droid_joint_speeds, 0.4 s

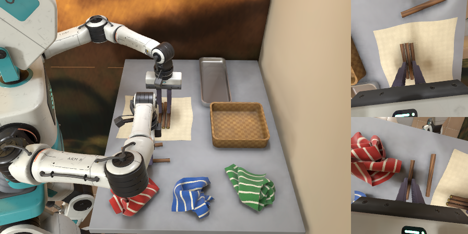R joints 104 38 -104 112 -82 81 -93, 412 -143 17, 0 -1 -100, 27 96 -1, 14. L joints 96 15 -93 72 -84 90 -54, 534 65 38, 0 0 -100, -93 36 0, 21. Torso joints 301. Base. Camera 249 -898 938, 24 69 -68, 95 -32 0

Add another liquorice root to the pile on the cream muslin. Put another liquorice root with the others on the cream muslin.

[0.05, 0.00, 0.05, -0.01, 0.07, 0.06, 0.01, 0.92, 0.08, 0.08, 0.05, -0.04, 0.05, 0.07, 0.00, 0.83, 0.000, 0.000, 0.000, 0.000]
